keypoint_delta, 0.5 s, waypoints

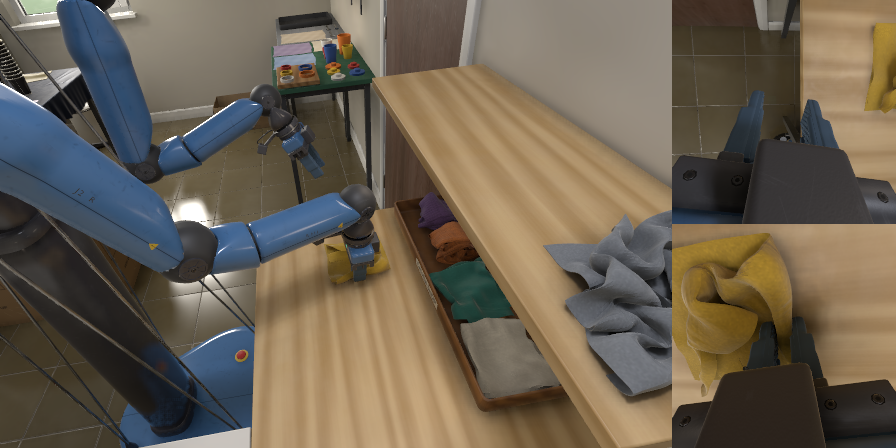R 2 654 590, -2 99 10, 21 10 -97, 16. L -91 528 864, 47 88 -2, -4 0 -100, 38. Base. Camera 668, -5 65 76, 100 8 0

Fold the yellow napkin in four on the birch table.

R499505506499498497495498518 L501500501499501499499501499 B500500500
